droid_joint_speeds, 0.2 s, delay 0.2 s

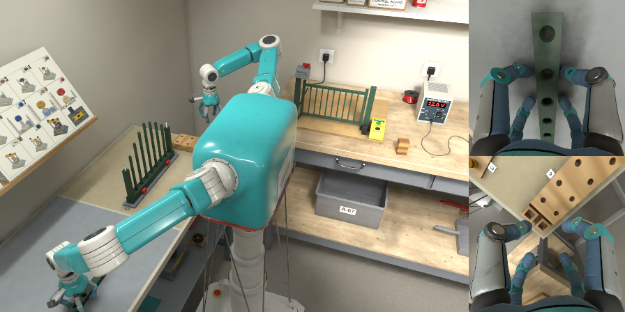R joints 71 102 -77 131 -84 74 -45, 320 -403 199, 1 0 -100, -1 -100 0, 55, tips 0 -34 123, 34 0 123, 0 34 123, -35 0 123. L joints 58 83 -91 92 -87 52 66, 393 510 15, -1 0 -100, 70 72 -1, 51, tips 0 32 123, 33 0 123, 0 -33 123, -33 0 123. Torso joints 518. Base. Camera -338 1038 1132, 29 -75 -59, -94 -35 -1

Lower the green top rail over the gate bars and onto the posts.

[0.00, 0.00, 0.00, 0.00, 0.00, 0.00, 0.00, 0.56, 0.000, 0.000, 0.000, 0.000, 0.000, 0.000, 0.000, 0.000, 0.000, 0.000, 0.000, 0.000, 0.00, 0.00, 0.00, 0.00, 0.00, 0.00, 0.00, 0.70, 0.000, -0.019, 0.000, -0.016, 0.000, 0.000, 0.000, 0.016, 0.000, 0.016, 0.000, 0.000, 0.000, 0.000, 0.000, 0.00]
